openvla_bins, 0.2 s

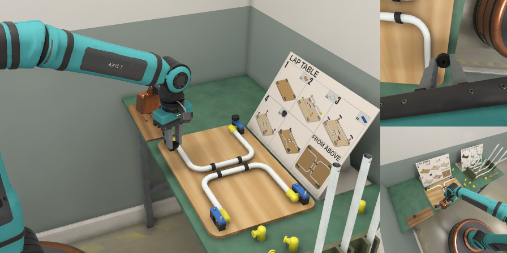R -48 46 1303, 1 83 55, -76 36 -54, 24. Camera 1546, -1 -84 -54

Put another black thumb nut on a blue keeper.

148 149 92 128 104 112 1
